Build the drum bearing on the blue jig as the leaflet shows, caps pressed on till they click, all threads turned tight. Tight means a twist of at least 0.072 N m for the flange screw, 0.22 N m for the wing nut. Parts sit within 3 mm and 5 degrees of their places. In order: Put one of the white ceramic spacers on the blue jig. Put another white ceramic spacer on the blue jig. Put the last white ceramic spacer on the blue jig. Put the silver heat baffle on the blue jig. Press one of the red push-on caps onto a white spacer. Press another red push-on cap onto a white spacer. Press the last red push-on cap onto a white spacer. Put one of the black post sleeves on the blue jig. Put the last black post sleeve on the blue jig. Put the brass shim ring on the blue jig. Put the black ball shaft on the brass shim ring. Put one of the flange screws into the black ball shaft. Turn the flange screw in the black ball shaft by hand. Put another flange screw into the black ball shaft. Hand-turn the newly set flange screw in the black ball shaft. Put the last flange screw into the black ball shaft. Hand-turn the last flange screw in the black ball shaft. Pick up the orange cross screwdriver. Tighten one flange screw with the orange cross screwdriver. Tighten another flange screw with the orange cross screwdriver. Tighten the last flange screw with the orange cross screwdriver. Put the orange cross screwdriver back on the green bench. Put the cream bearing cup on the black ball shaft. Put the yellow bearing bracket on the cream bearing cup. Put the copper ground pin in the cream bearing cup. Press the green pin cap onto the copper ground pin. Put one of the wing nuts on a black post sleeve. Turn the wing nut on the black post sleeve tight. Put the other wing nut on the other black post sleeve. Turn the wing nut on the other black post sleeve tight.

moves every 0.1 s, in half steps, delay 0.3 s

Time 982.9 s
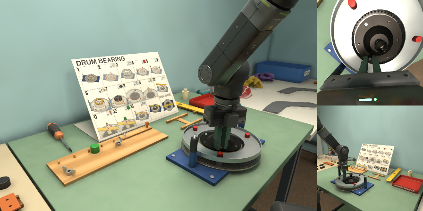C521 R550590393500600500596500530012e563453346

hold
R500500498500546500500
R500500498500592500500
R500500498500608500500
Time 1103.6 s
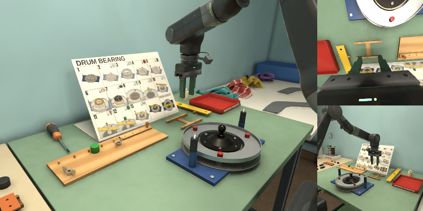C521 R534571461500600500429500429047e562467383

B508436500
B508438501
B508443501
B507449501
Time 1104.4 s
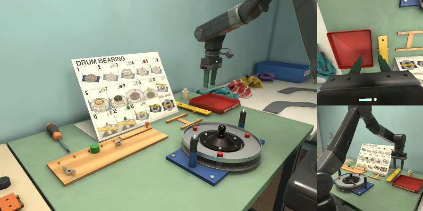C521 R565571502500600500430500429047e594467424

hold
hold
hold
hold
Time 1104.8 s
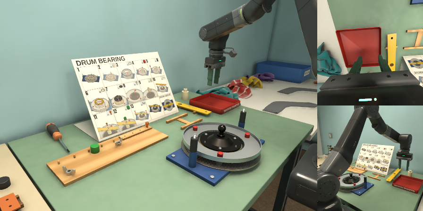C521 R570571508500600500430500429047e600467432

hold
hold
R490486510
R476478528500500500503
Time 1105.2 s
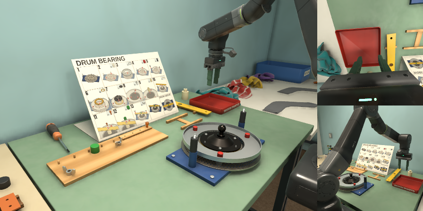C521 R570571508500600500430500429047e600467432

R455490556
R436506579
R426522590
R426530590
R432538581
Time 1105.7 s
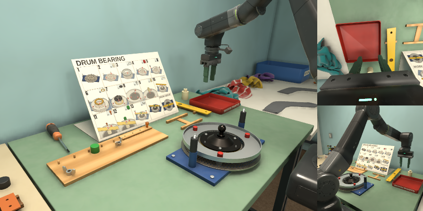C521 R564568514500600500430500429047e597471436

R442542570
R460540547
R479534524
R493522507
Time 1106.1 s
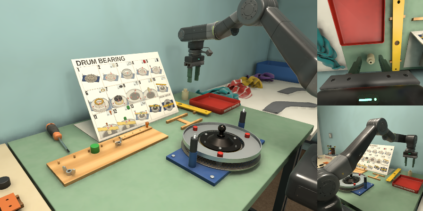C521 R548575534500600500430500429050e585494452

R498514500
R500506498
hold
hold
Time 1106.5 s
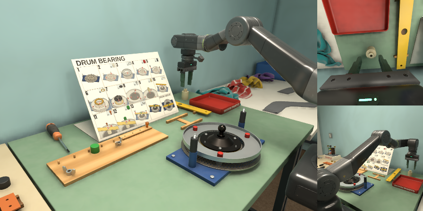C521 R543582541500600500430500429050e580508458

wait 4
R499502494
R498508491
R497524493
R500540498
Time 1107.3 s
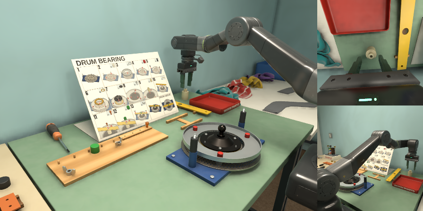C521 R543583541500600500430500429050e580508458

R502546498
R500540498500500500460
R501522496500500500460
R500506498500500500460
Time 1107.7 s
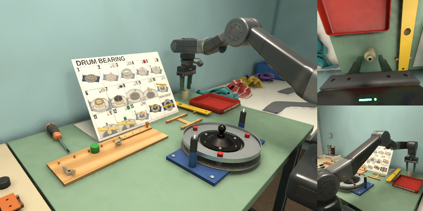C521 R542589540500600500430500429050e580509458

R500498498500500500462
R501494496
R503474484
R504452466
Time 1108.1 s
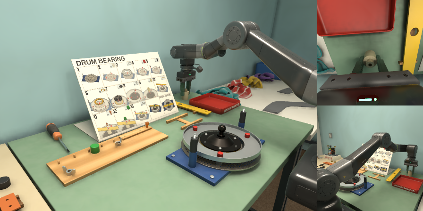C521 R542595540500600500430500429036e579511459

R507438434
R508440406
R509446388
R510454384500500500500
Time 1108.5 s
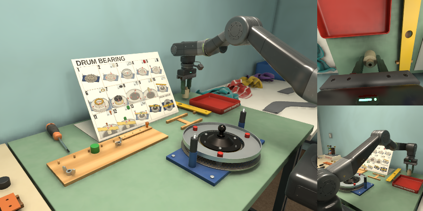C521 R542590537500600500430500429036e580505456

R510460382
R511466380
R511470378
R511470378
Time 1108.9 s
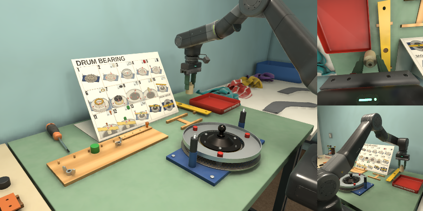C521 R544578515500600501430500429036e584481440

R513472378
R513476378
R511478378
R511480378
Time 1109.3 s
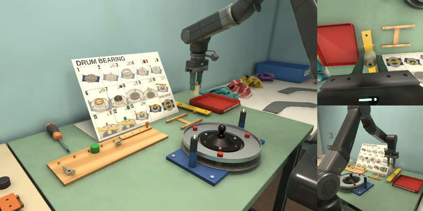C521 R547572488500600501430500429036e591465422

R511482378
R511484378
R511486378
R511488378
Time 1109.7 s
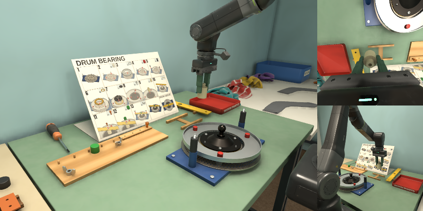C521 R549567462500600501430500429036e599455404

R511490378
R511496378
R511504388
R509510402
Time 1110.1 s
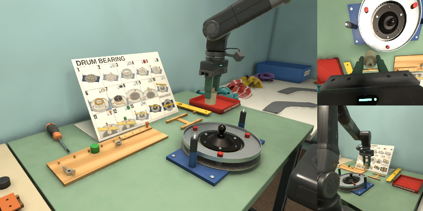C521 R551564435500600501430501429036e609448390

R505516432
R503522464
R501522486
R499516496
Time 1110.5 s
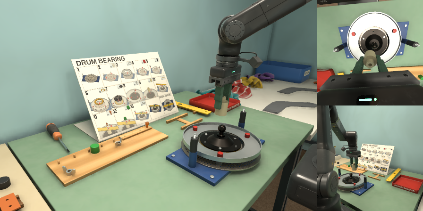C521 R554565410500600501430501429036e617446380

hold
hold
hold
hold
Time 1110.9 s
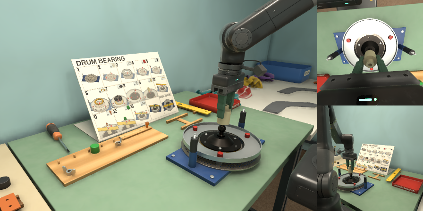C521 R554570405500600500430500429036e615446380

hold
R502500502
hold
R502500502
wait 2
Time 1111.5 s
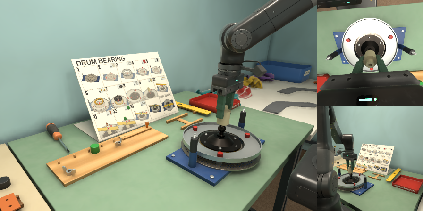C521 R554570406500600500430500429036e615446380

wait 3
R500502500
R500504500
R502508498
R502516498
R502528500
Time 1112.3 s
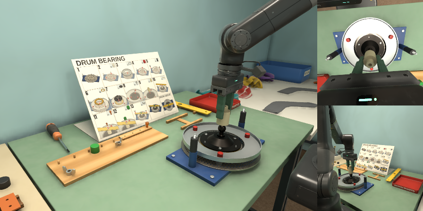C521 R554570406500600500430500429036e614446380

R502538502
R502540500
R500536500
R502520500
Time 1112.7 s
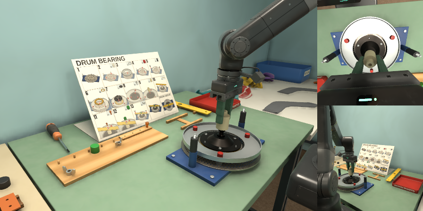C521 R554575406500600500430500429036e611447380

hold
R502500500
hold
hold
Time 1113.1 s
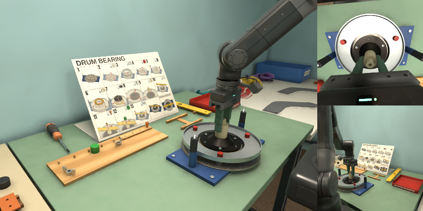C521 R554581406500600500430500429036e605449381

hold
hold
hold
R500500500500500500510
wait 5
R502484500
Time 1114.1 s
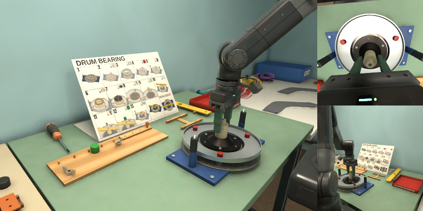C521 R554581406500600500430500429046e604449381

R502458502
R500440520
R495432548
R489442579500498500508
R484464603
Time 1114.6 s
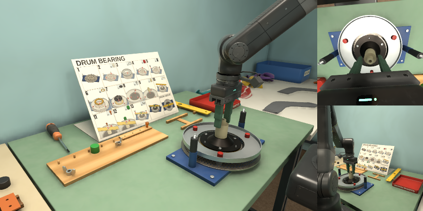C521 R554575406500600500430500429046e608448381

R482488617
R481502621500498500500
R483512621
R483518619502498498500
